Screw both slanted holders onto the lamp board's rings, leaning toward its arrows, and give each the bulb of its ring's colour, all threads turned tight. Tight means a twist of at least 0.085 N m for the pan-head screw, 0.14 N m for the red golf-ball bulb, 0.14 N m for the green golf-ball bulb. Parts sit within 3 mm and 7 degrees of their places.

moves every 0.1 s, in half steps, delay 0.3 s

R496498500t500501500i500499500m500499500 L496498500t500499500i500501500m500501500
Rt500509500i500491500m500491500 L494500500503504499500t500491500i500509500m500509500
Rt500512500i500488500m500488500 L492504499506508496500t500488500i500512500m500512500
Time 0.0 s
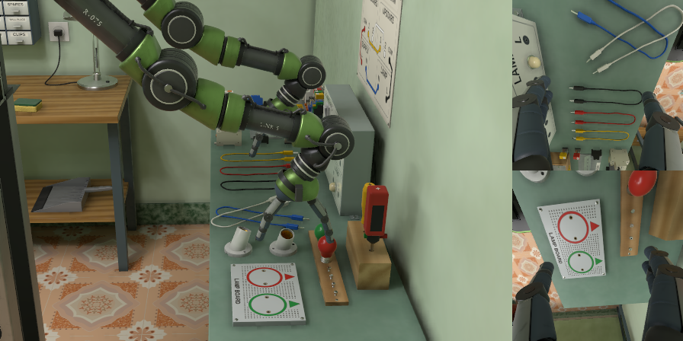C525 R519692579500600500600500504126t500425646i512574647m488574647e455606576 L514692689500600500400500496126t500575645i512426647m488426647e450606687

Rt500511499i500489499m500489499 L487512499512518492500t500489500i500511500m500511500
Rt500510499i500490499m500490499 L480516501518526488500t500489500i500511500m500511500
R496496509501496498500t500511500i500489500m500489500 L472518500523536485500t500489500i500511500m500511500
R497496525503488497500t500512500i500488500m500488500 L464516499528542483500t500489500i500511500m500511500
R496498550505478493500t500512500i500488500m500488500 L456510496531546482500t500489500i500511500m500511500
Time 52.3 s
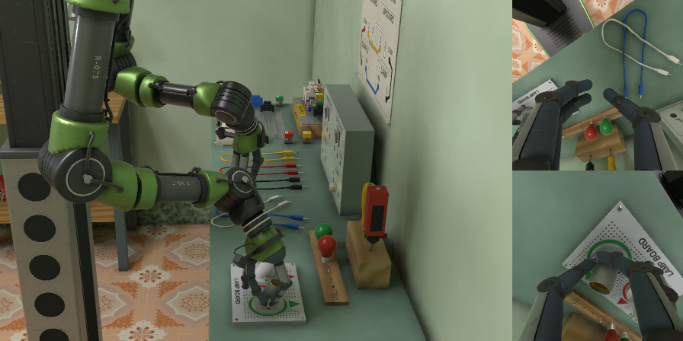C525 R506716557510599495421511561037t500486645i512508646m488574647e420630525 L493690637500600501553500585016t500517645i512484647m488484647e409628664

R499506502
R499508502
R500508500
R498508499
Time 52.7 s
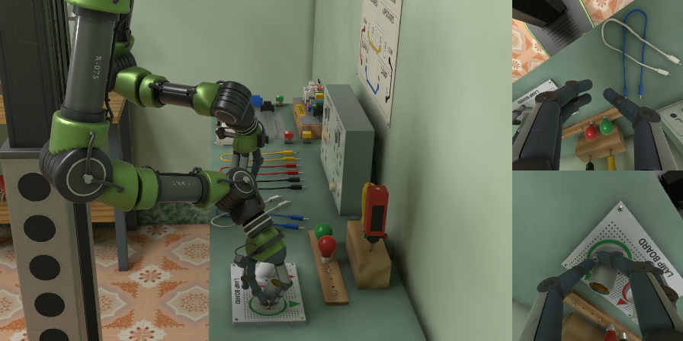C525 R506716557509599495421510560037t500486645i512508646m488574647e421630525 L493690637500600501553500585016t500517645i512484647m488484647e409628664

R497506501
R497504501
hold
hold
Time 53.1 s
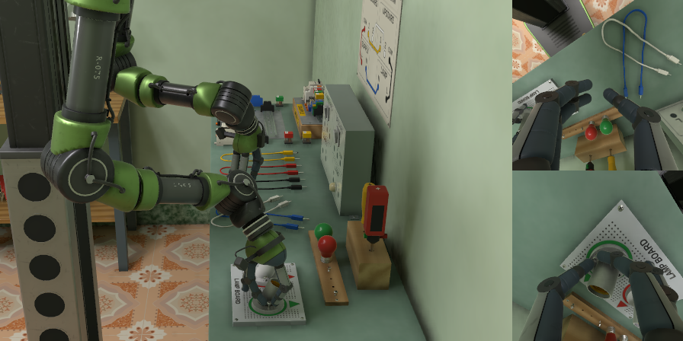C525 R506718557509599495421510560037t500486645i512508646m488574647e421630526 L493690637500600501553500585016t500517645i512484647m488484647e409628664

hold
Rt500487500
Rt500485499
Rt500486499
Rt500498500
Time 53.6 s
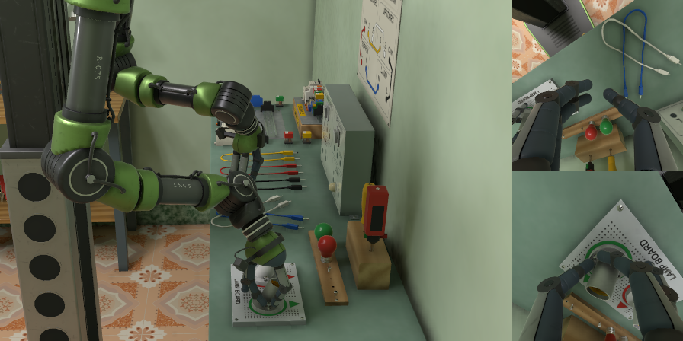C525 R506718557509599495421510560037t500486645i512508646m488574647e421630526 L493690637500600501553500585016t500517645i512484647m488484647e409628664

Rt500504501
Rt500506501
Rt500504500
hold
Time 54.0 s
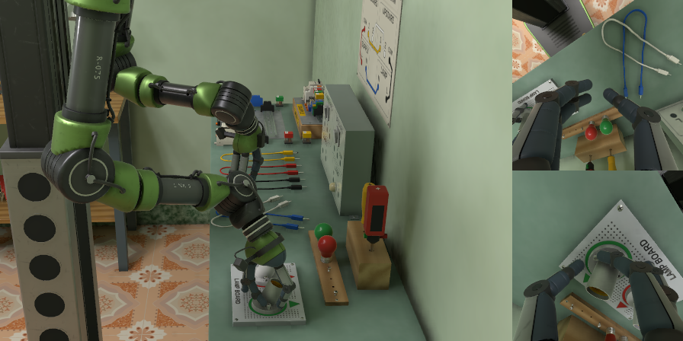C525 R506718557509599495421510560050t500473645i512508646m488574647e421630526 L493690637500600501553500585016t500517645i512484647m488484647e409628664

hold
R500474496t500485500i500528500m500466501 L517490483
R494448489502502501500 L539480466498500499500
R467434474503508503500t500488500 L562474445497502501500
R435440462502514505500m500488498 L578474431
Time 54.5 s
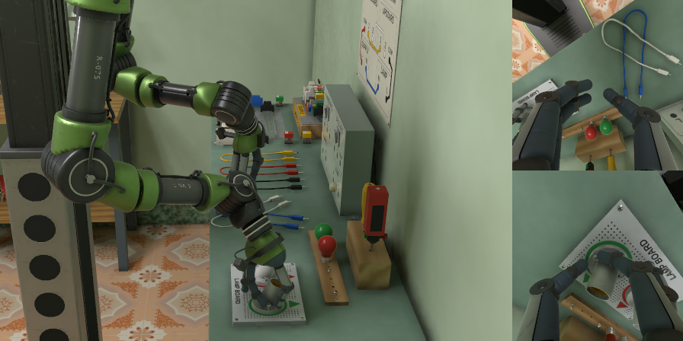C525 R506718557509599495421510560046t500477645i512508646m488572647e421630526 L493690637500600501553500585016t500517645i512484647m488484647e409629663

R407456451504516506500i500504500 L586480422
R394468448504516506500m500496499 L592488418497502501500
R386476445504518506500 L592494418
R385478447502518505500 L594500418497504501500
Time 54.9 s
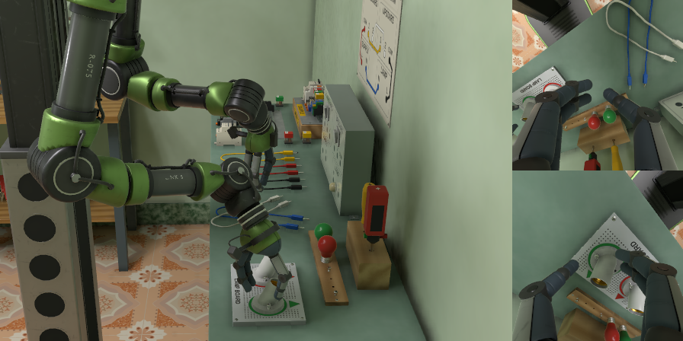C525 R499707553507600496424508564056t500463645i512535646m488539647e411626519 L504686628499600500553501585016t500517645i512484647m488484647e424632656

R387478448502518505500 L592510418
R393480450504516506500 L590524421
R404482454504514506500 L581548430498502499500
R420486463502512505500 L568572441
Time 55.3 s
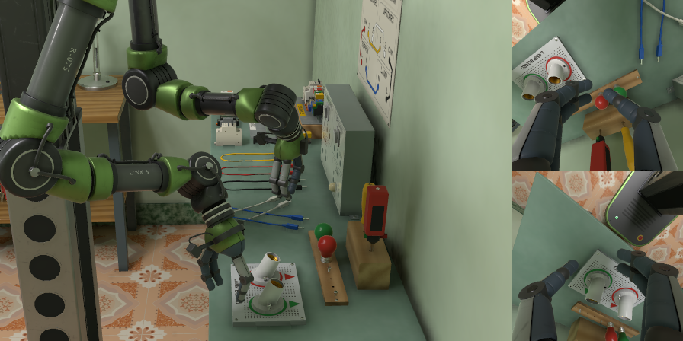C525 R479703543504600498431504572056t500463645i512536646m488536647e399617507 L521685613498600499555502584016t500517645i512484647m488484647e442633644

R448490478500508504500 L554594454497502501500
L544606463497502501500
L534604472
R499498504500500500500 L526594478496502499500
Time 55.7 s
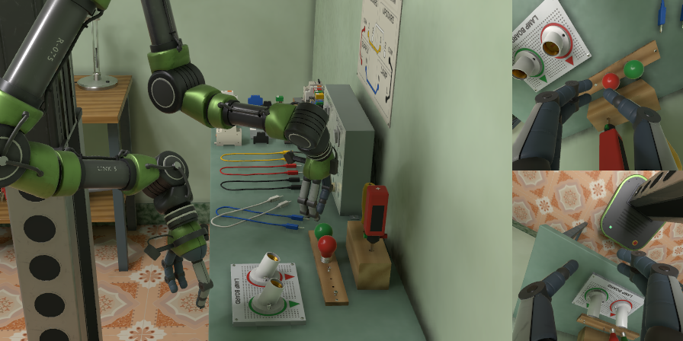C525 R463700535501600500437501578056t500463645i512536646m488536647e395608494 L535695601498600498555503583016t500517645i512484647m488484647e457629634

L516576487
R497500501 L507556494
L500532500
L497514503
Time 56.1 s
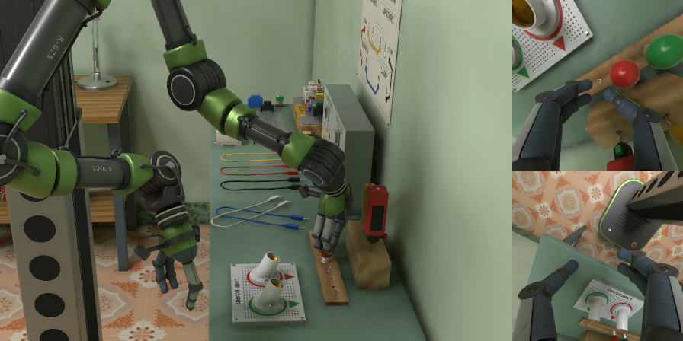C525 R462700535500600500438500578056t500463645i512536646m488536647e395607494 L541712595497600497556504582016t500517645i512484647m488484647e467624627

hold
hold
hold
hold
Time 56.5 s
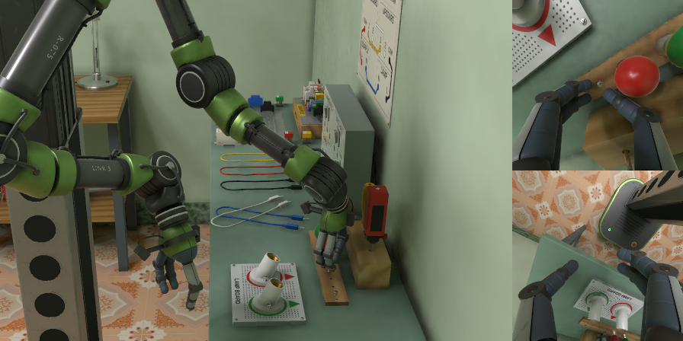C525 R462700534500600500438500578056t500463645i512536646m488536647e395607494 L542718595497600497557504582016t500517645i512484647m488484647e469623626

R499498504
R498498506
hold
hold
hold
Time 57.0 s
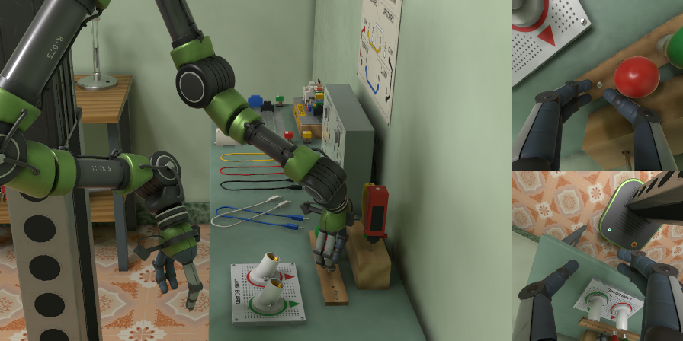C525 R462700535500600500438500578056t500463645i512536646m488536647e396607494 L542718595497600497557504582016t500517645i512484647m488484647e469623626

L499506504
L500514504
L500518504
L499516504
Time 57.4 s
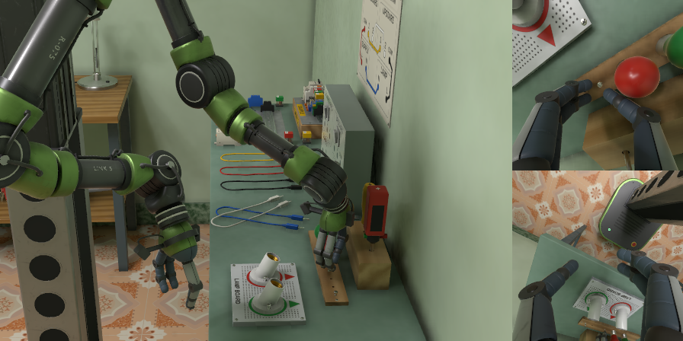C525 R462700535500600500438500578056t500463645i512536646m488536647e396607493 L542718595497600497557504582016t500517645i512484647m488484647e469623626

L499512504
L499506502
L499502502
hold
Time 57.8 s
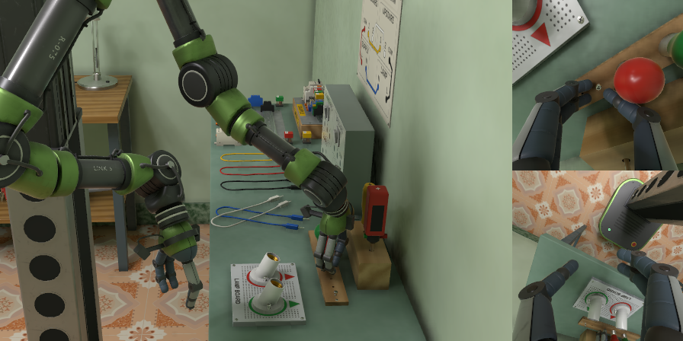C525 R462700535500600500438500578056t500463645i512536646m488536647e396607493 L542721595497600497557504582016t500517645i512484647m488484647e471622624

hold
Lt500496500i500504500m500504500
Li500505500m500505500
L497500501t500495500i500505500m500505500
Lt500495500i500505500m500505500
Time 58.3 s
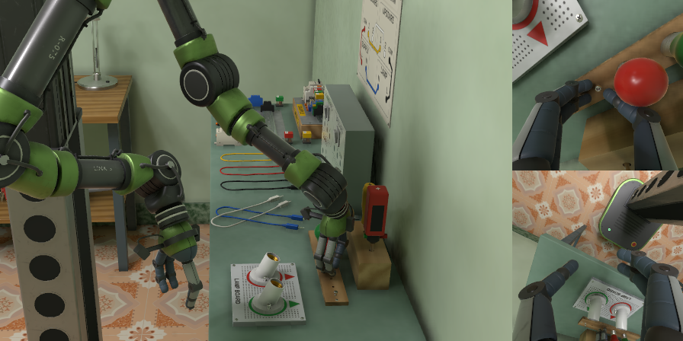C525 R462700535500600500438500578056t500463645i512536646m488536647e396607493 L542722595497600497557504582015t500516645i512485647m488485647e472621624

Lt500495500i500505500m500505500
Lt500495500i500505500m500505500
Lt500499500i500501500m500503500
Li500502499m500500499
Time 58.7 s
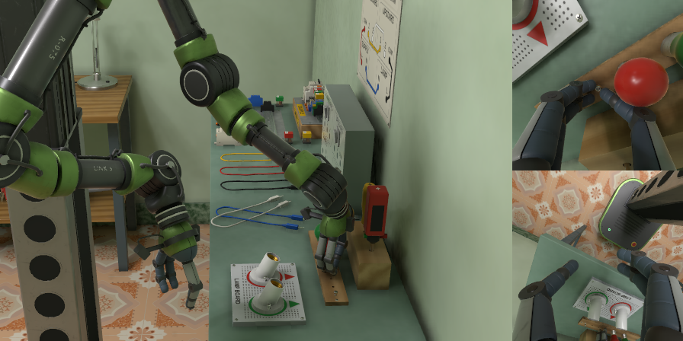C525 R462700535500600500438500578056t500463645i512536646m488536647e396607493 L542722595497600497557504582003t500511645i512490647m488491647e472621624

hold
hold
hold
hold
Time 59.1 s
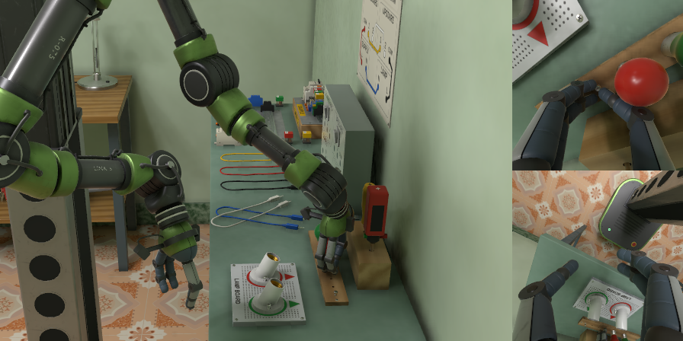C525 R462700535500600500438500578056t500463645i512536646m488536647e396607493 L542722595497600497557504582001t500510646i512490647m488493646e472621624

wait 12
L497498501
hold
L497494501
L499490502
L499486502
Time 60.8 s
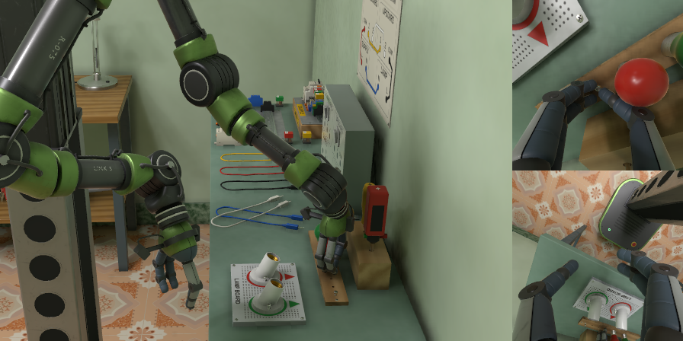C525 R462700535500600500438500578056t500463645i512536646m488536647e396607493 L542722595497600497557504582002t500510646i512490647m488492646e471622624

L499482502
L497478503
L497474503
L497472503
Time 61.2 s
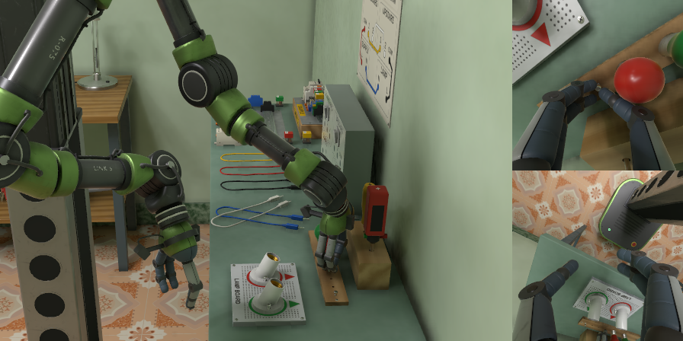C525 R462700535500600500438500578056t500463645i512536646m488536647e396607493 L542720595497600497557504582002t500510646i512490647m488492646e470622625

hold
L497490501
hold
hold
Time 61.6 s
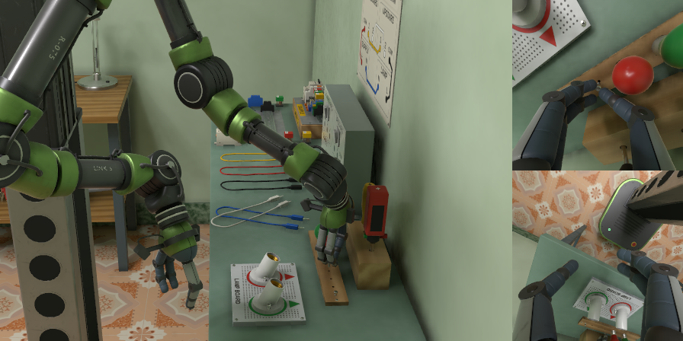C525 R462700535500600500438500578056t500463645i512536646m488536647e396607493 L542716595497600497557504582002t500510646i512490647m488492646e468624627

L499498502
Lm500499500
hold
Lm500498501
hold
Lm500498501
Lm500498501
hold
Lm500498501
Lm500498501
hold
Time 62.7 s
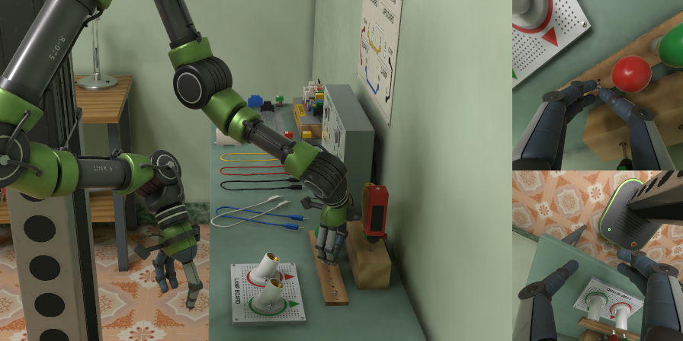C525 R462700535500600500438500578056t500463645i512536646m488536647e396607493 L542715595497600497557504582004t500510646i512490647m488488648e468624627

hold
L489474496498504499500m500477504
L477448487498506499500
L462422477501510498500m500477503
L448412469501512498500m500476500
L427424455501514498500m500476499
L409446441501514498500m500476497
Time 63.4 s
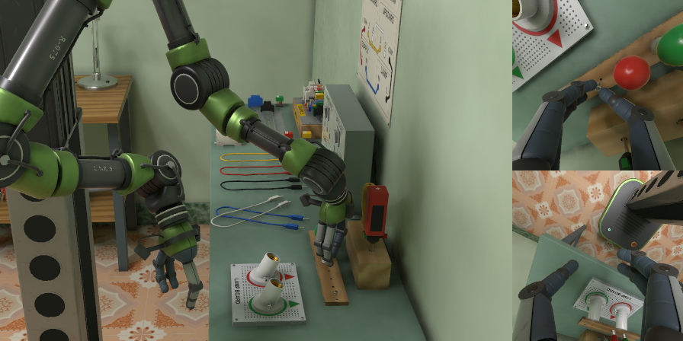C525 R462700535500600500438500578056t500463645i512536646m488536647e396607493 L540710594498600496558505581013t500510646i512490647m488469652e462626629

L397474433501514498500
L394496429500512500500
L399524433500514500500
L408546439500514500500
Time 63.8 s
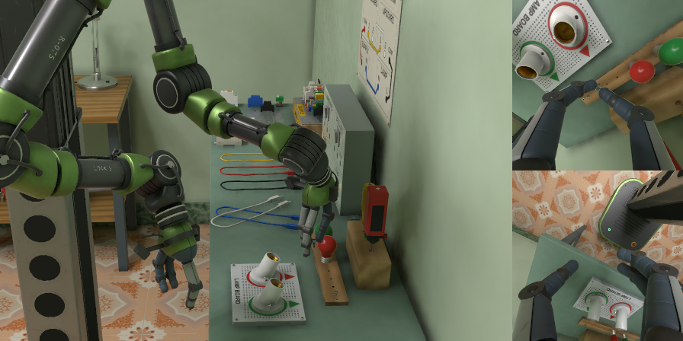C525 R462700535500600500438500578056t500463645i512536646m488536647e396607493 L527698585499600497565503576027t500510646i512490647m488442651e452629632

L429564451500512500500
L451572462498510499500
L473564475
L489550485
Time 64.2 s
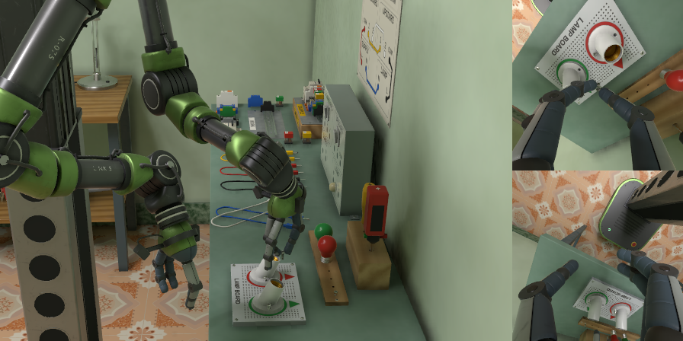C525 R462700535500600500438500578056t500463645i512536646m488536647e396607493 L510703573500600498571502570030t500510646i512490647m488437650e448630630

L498528493
hold
hold
hold
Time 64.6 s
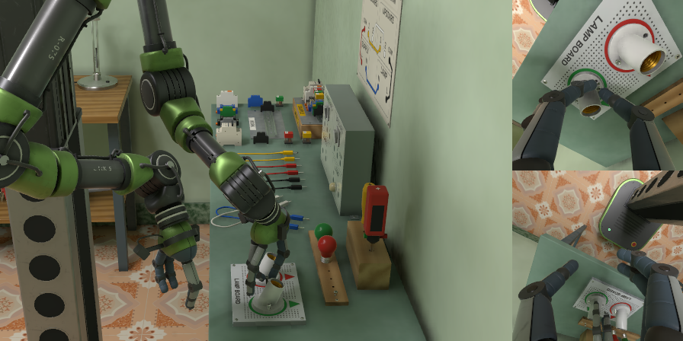C525 R462700535500600500438500578056t500463645i512536646m488536647e396608493 L506713569500600497573502568030t500510646i512490647m488437650e449629627

L497502501
L498504499
L498506499
L501506498
hold
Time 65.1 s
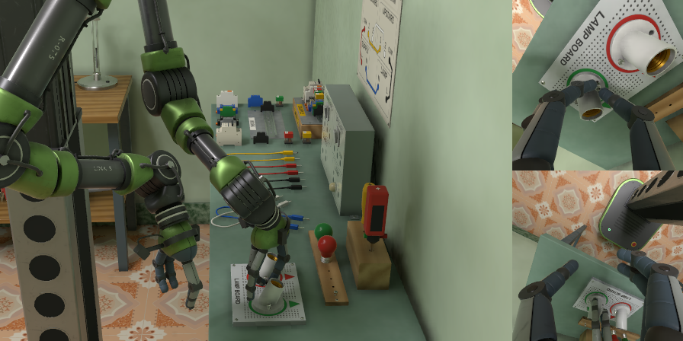C525 R462700535500600500438500578056t500463645i512536646m488536647e396608493 L506714568500600497573502568030t500510646i512490647m488437650e449629626

hold
hold
hold
L499500502499500502500
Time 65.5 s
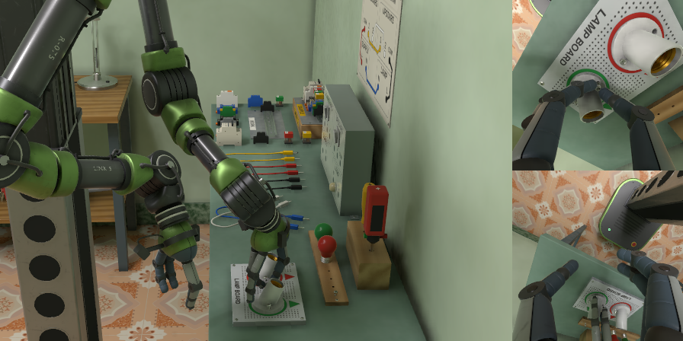C525 R462700535500600500438500578056t500463645i512536646m488536647e396608493 L506715568500600497573502568030t500510646i512490647m488437650e449629626

L501502503
L501504503
L499504502499500502500
L499506502
L497506501
L497508501
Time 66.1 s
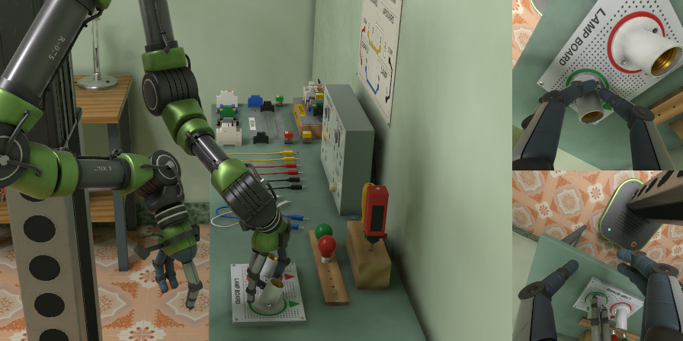C525 R462700535500600500438500578056t500463645i512536646m488536647e396608493 L506716568499600497573503568030t500510646i512490647m488437650e450628625

L497508501
hold
hold
hold
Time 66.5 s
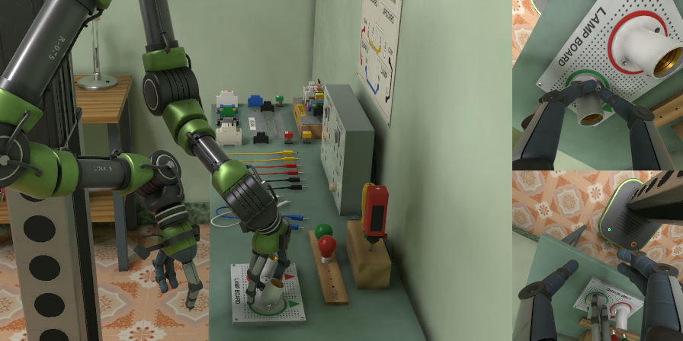C525 R462700535500600500438500578056t500463645i512536646m488536647e396608493 L506717568498600497573504568030t500510646i512490647m488437650e450628625

Lt500511500i500501500m500489497
Lt500513498i500501500
Lt500512497i500499500
Lt500509499i500499500
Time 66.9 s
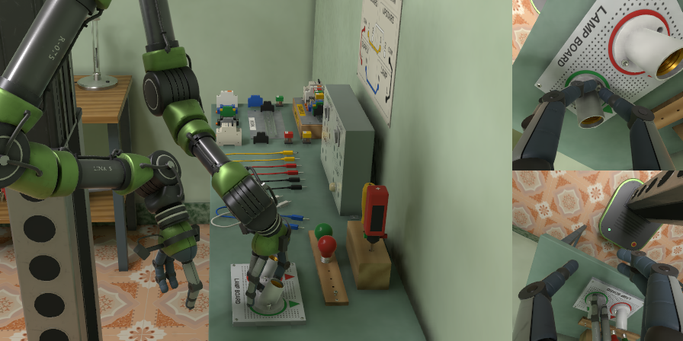C525 R462700535500600500438500578056t500463645i512536646m488536647e396608493 L506718568498600497573504568030t500511646i512490647m488436649e450628625

Lt500503501
Lt500499502
hold
hold
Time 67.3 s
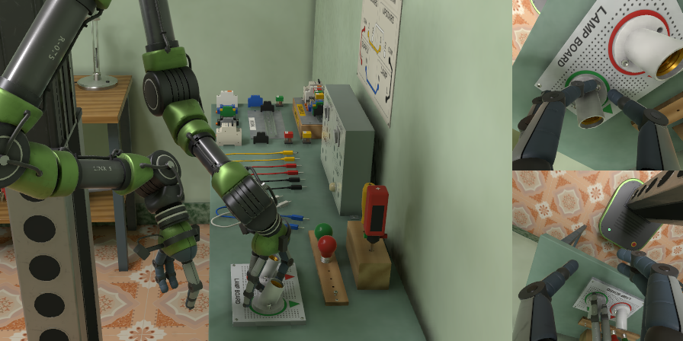C525 R462700535500600500438500578056t500463645i512536646m488536647e396608493 L506718568498600497573504568050t500525644i512490647m488426647e450628625

Lt500499500
Lt500499500
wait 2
L500472506t500495500i500494499m500508500
L503444510500502500500m500512500
L517416511500514500500t500496500m500511500
L537408510500526500500t500498500m500511499
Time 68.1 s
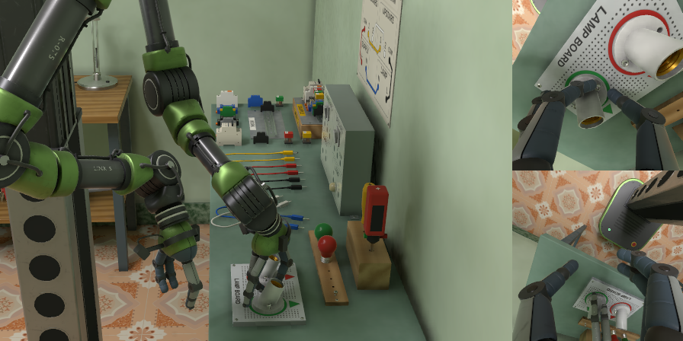C525 R462700535500600500438500578056t500463645i512536646m488536647e396608493 L506718568498600497573504568047t500522646i512490647m488427647e450628625

L568418507502536501500m500511499
L592440506502540501500m500511500
L614470503502540501500m500512500
L621496504500538500500m500513500
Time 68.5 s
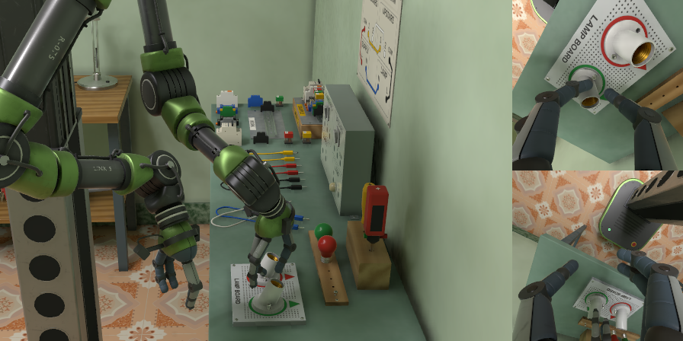C525 R462700535500600500438500578056t500463645i512536646m488536647e396608493 L510704569498600497580504561037t500518646i512484646m488442647e449630629

R499500502 L614530505500538500500m500512500
L597560505500540500500m500512500
L571578506500536500500m500512500
L548584504500532500500m500512500
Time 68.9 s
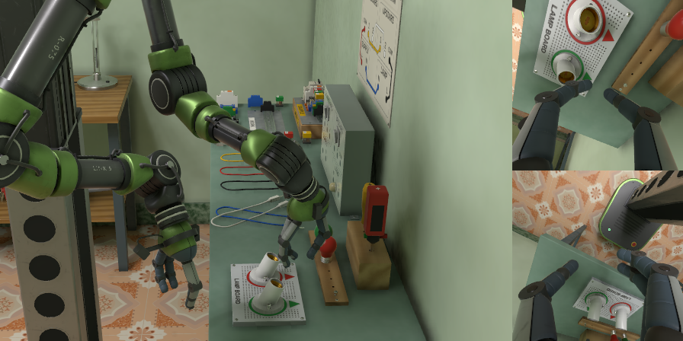C525 R462700535500600500438500578056t500463645i512536646m488536647e396607493 L529699570496600498592504540030t500517646i512484646m488457646e458626625

L525572503499522497500m500512500
L508556501499512497500m500512500
L499532502m500508500
Lt500495498i500504499m500501499
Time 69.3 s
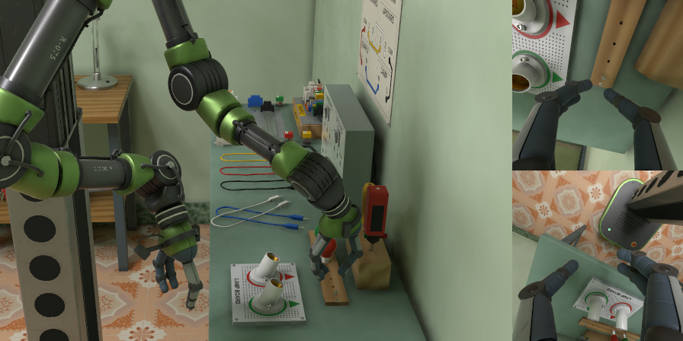C525 R462700535500600500438500578056t500463645i512536646m488536647e397608493 L542712570495600500598505520023t500517646i512484646m488471647e469621619

Lt500499500i500500501m500503500
Lt500498500i500501500m500502500
Lt500494498i500504499m500506499
L497500501t500501500i500499500m500501500
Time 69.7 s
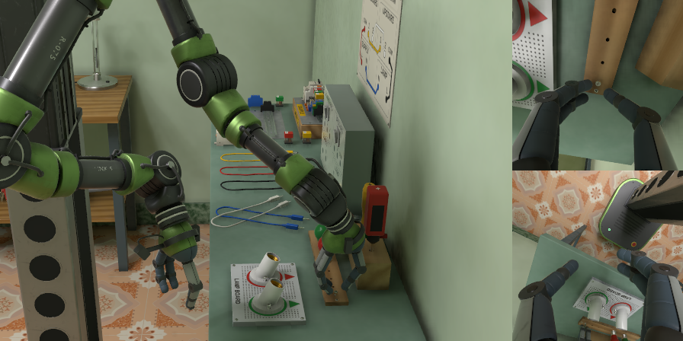C525 R462700535500600500438500578056t500463645i512536646m488536647e397608493 L542718570496600500599504516016t500515645i512485646m488479646e470620617

L497508501t500503501m500502501
L497516501m500501501
L497518501
L497516501t500501500
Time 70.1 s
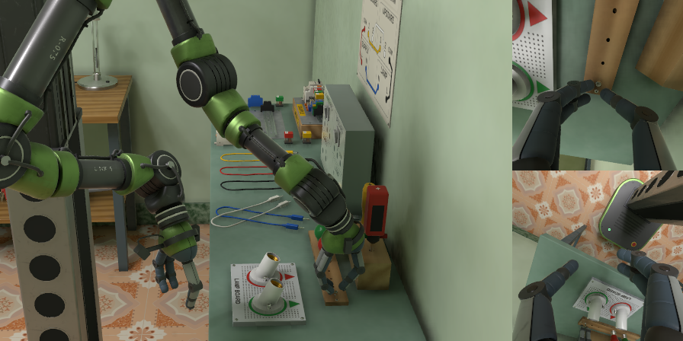C525 R462700535500600500438500578056t500463645i512536646m488536647e397608493 L542718570496600500599504516012t500513644i512486646m488483646e471619617

L499510502
L499508502
hold
hold
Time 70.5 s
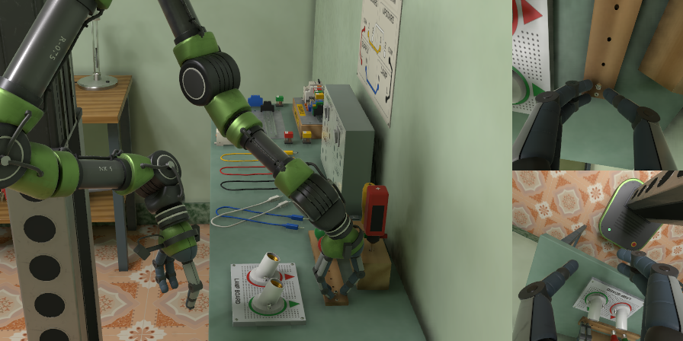C525 R462700535500600500438500578056t500463645i512536646m488536647e397608493 L542721570496600500599504516015t500517645i512484646m488484647e473617615

Lt500502501
hold
hold
L495500502t500497501i500505500m500506500
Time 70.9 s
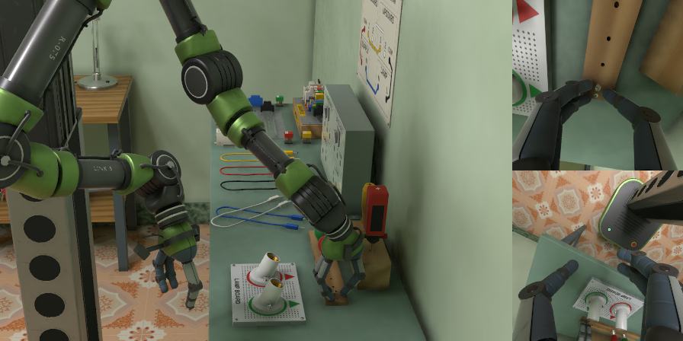C525 R462700535500600500438500578056t500463645i512536646m488536647e397608493 L542722570496600500599504516015t500516645i512484646m488484647e474617615

hold
Lt500496500i500505500m500506500
L495502502499500502500t500495500i500505500m500506500
Lt500495500i500505500m500506500
Lt500495500i500505500m500506500
Lt500499499i500501499m500501499
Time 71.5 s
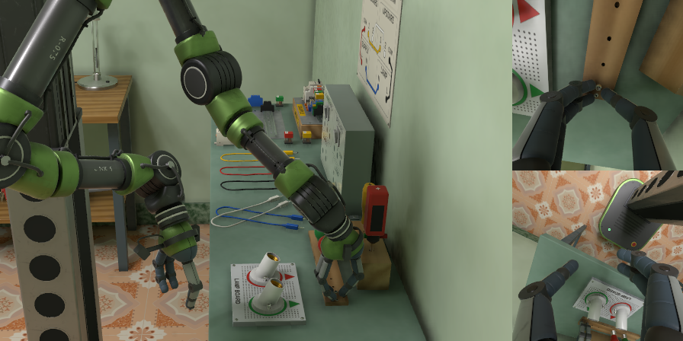C525 R462700535500600500438500578056t500463645i512536646m488536647e397608493 L542722570496600500599504516005t500512645i512490647m488490647e473617615

hold
hold
hold
hold
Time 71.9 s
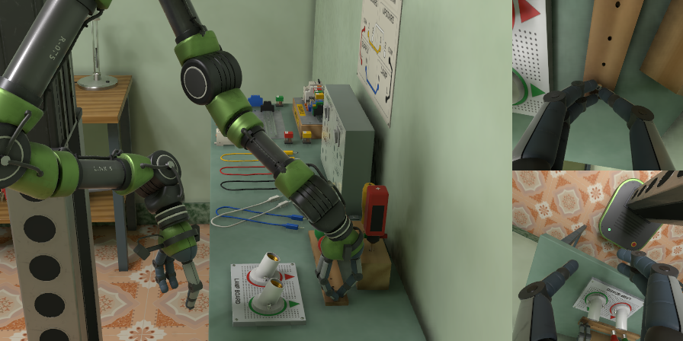C525 R462700535500600500438500578056t500463645i512536646m488536647e397608493 L542722570496600499599504516001t500510645i512491647m488494646e473617615

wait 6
L497498503
hold
L497496503
L499490502
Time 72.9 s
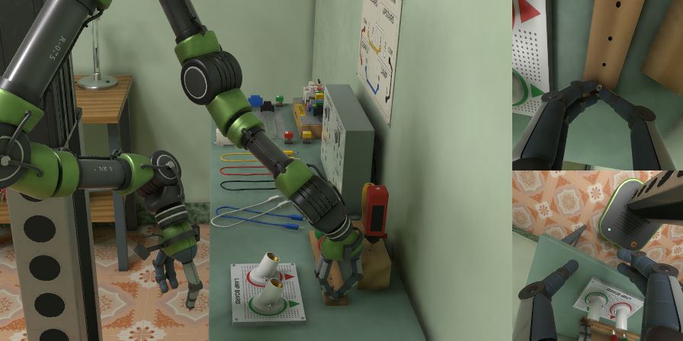C525 R462700535500600500438500578056t500463645i512536646m488536647e397608493 L542722570495600500599505516001t500511645i512490647m488494646e473617615

L499486502
L499480502
L497478501
L497472501
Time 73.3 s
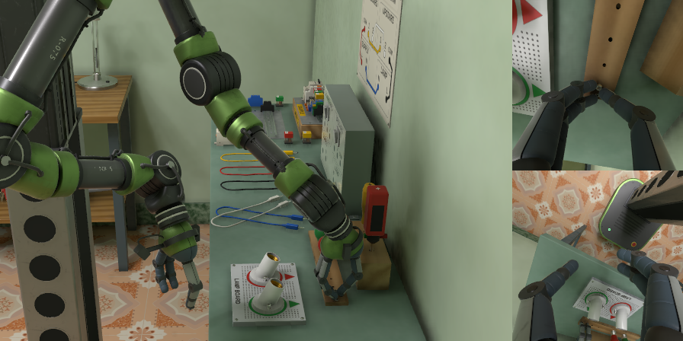C525 R462700535500600500438500578056t500463645i512536646m488536647e397608493 L542721570495600499599505516002t500511645i512490647m488493646e472618616

L497472501
hold
L499490502
hold
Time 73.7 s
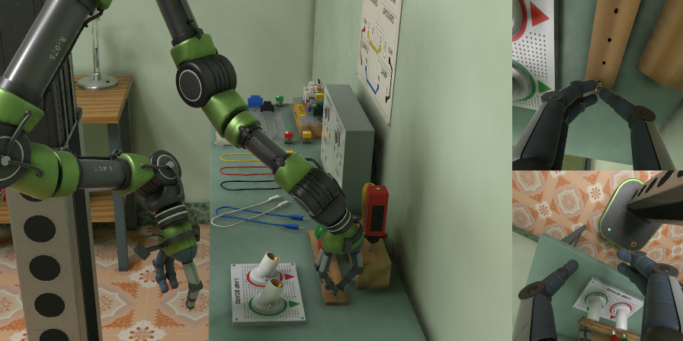C525 R462700535500600500438500578056t500463645i512536646m488536647e397608493 L542717570495600500599505516002t500511645i512490647m488493646e469620619

hold
Lm500499500
L497498501
Lm500498501
Lm500498501
hold
Lm500498501
hold
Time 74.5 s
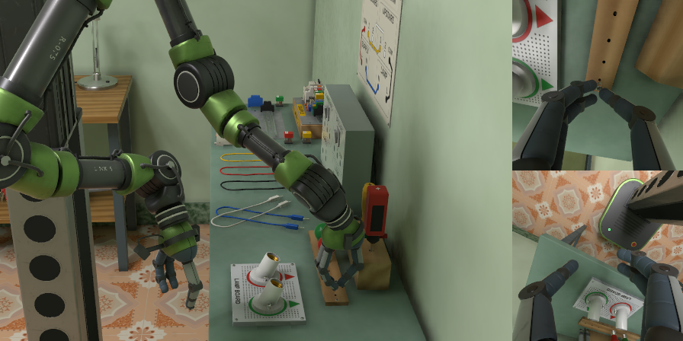C525 R462700535500600500438500578056t500463645i512536646m488536647e397608493 L542715570495600500599505516003t500511645i512490647m488492647e469621619

Lm500498501
Lm500498501
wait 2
L491472507498494499500m500477505
L482444514497488501500
L472412521497480501500m500477503
L462396526499474504500m500476500
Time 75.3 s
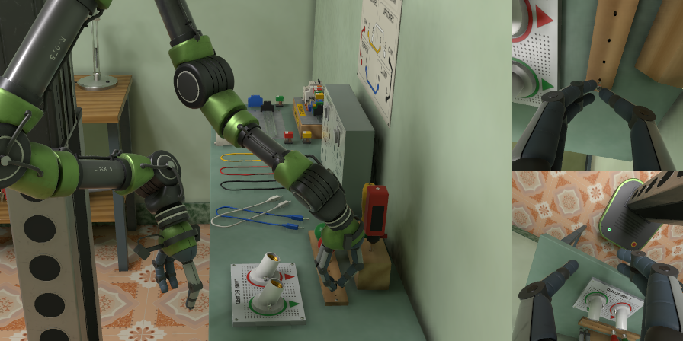C525 R462700535500600500438500578056t500463645i512536646m488536647e397608493 L542715570495600499598505517006t500511645i512490647m488484650e468621620

L448396536499468504500m500476499
L430408548499466504500m500476497
L412438560499466504500
L401466569499468504500
